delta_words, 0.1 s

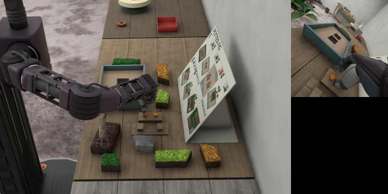R -25 901 1143, 0 100 0, -1 0 100, 27, tips 13 20 105, 20 60 105, 5 59 105, -8 34 56, -18 32 50. Base. Camera 957, -1 59 80, 100 2 0

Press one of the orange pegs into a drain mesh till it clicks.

R down 2 close 1t500500500i500500500m500500500r500500500l500500500
